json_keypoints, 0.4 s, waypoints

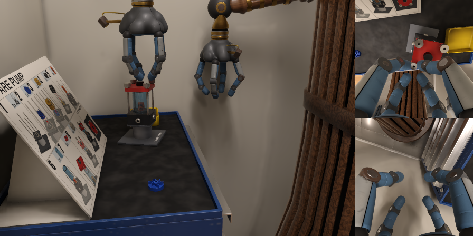R 203 -332 104, 0 0 -100, 89 -45 0, 66, tips 0 -43 179, 42 0 179, 0 42 179, -42 0 179. L 462 -144 211, 0 0 -100, 62 -79 0, 24, tips 0 22 179, 22 0 179, 0 -22 178, -22 0 179. Base. Camera 490 804 382, -11 -94 -31, -99 13 -2
{"right": {"points": [203.1, -332.1, 223.6, 164.6, -312.8, 103.7, 241.0, -351.4, 103.6], "thumb": [0.0, -42.8, 179.0], "index": [42.5, 0.0, 178.8], "middle": [0.0, 42.4, 178.8], "ring": [-42.4, 0.0, 178.8]}, "left": {"points": [461.9, -144.7, 330.8, 475.2, -161.7, 210.7, 448.1, -127.1, 210.8], "thumb": [0.0, 22.1, 178.7], "index": [21.8, 0.0, 178.8], "middle": [0.0, -21.5, 178.4], "ring": [-21.8, 0.0, 178.8]}, "base": [0.0, 0.0, 0.000]}

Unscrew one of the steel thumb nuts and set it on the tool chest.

{"right": {"points": [203.1, -332.1, 223.5, 164.6, -312.7, 103.6, 241.2, -351.4, 103.4], "index": [43.1, 0.0, 179.4], "middle": [0.0, 43.1, 179.4], "ring": [-43.1, 0.0, 179.4]}, "left": {"points": [461.8, -144.3, 310.3, 474.6, -161.7, 190.2, 447.8, -126.4, 190.4], "thumb": [0.0, 20.6, 178.7], "index": [20.4, 0.0, 178.9], "middle": [0.0, -20.7, 178.5], "ring": [-20.4, 0.0, 178.9]}, "base": [0.0, -0.2, 0.000]}
